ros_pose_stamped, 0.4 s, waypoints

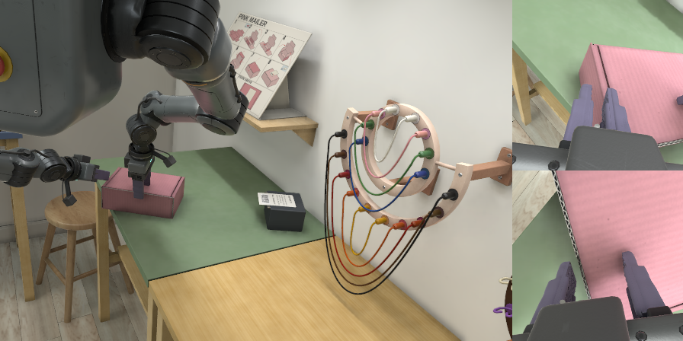R 527 -20 83, 21 5 -98, 98 5 22, 52. L 552 115 89, 83 -30 -46, -24 -95 18, 14. Base. Camera -587 -429 722, 91 6 -42, 13 -98 13
right_pose: {position: {x: 0.5272, y: -0.0200, z: 0.0833}, orientation: {x: 0.683, y: 0.722, z: 0.092, w: 0.061}}
right_gripper: {position: 0.0520}
left_pose: {position: {x: 0.5517, y: 0.1155, z: 0.0886}, orientation: {x: 0.853, y: -0.061, z: 0.499, w: 0.139}}
left_gripper: {position: 0.0141}
base: {forward: 0.0000, left: 0.0000, turn_left: 0.000}

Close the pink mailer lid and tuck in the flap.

right_pose: {position: {x: 0.5256, y: -0.0206, z: 0.0907}, orientation: {x: 0.684, y: 0.722, z: 0.089, w: 0.055}}
right_gripper: {position: 0.0341}
left_pose: {position: {x: 0.5505, y: 0.1147, z: 0.0947}, orientation: {x: 0.855, y: -0.063, z: 0.496, w: 0.135}}
left_gripper: {position: 0.0002}
base: {forward: -0.0001, left: 0.0001, turn_left: 0.000}
